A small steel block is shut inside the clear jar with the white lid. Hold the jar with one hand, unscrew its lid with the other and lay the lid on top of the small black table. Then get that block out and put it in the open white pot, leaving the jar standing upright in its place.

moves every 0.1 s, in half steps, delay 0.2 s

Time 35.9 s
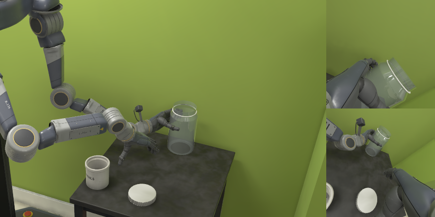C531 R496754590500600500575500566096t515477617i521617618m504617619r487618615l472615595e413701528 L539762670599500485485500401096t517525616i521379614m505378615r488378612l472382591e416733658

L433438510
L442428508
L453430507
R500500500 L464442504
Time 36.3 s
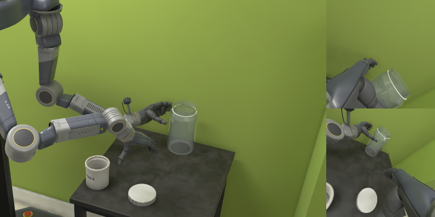C531 R496754590500600500575500566096t515477617i521617618m504617619r487618615l472615595e413701528 L526754673599500485485500401096t515529613i521378614m505377615r487377611l471381590e400736669

L474458502m499500500
L486476501
hold
hold
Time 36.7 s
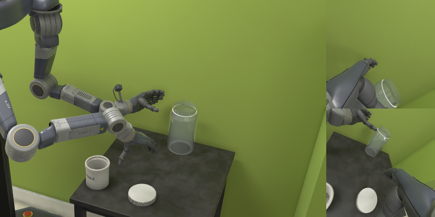C531 R496754590500600500575500566096t515477617i521617618m504617619r487618615l472615595e413701528 L518741674599500485485500401096t515529613i521378614m504377615r487377610l471381590e392735680

hold
hold
hold
hold
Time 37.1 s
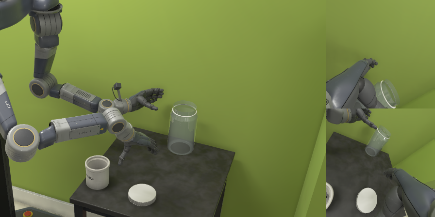C531 R496754590500600500575500566096t515477617i521617618m504617619r487618615l472615595e413701528 L517740674599500485485500401096t515529613i521378614m504377615r487377610l471381590e392735681

hold
hold
hold
hold
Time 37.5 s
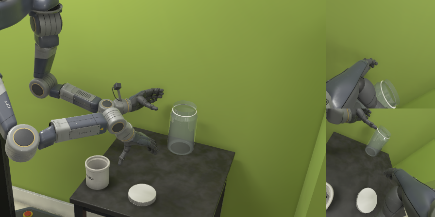C531 R496754590500600500575500566096t515477617i521617618m504617619r487618615l472615595e413701528 L517740674599500485485500401096t515529613i521378614m504377615r487377610l471381590e392735681

done
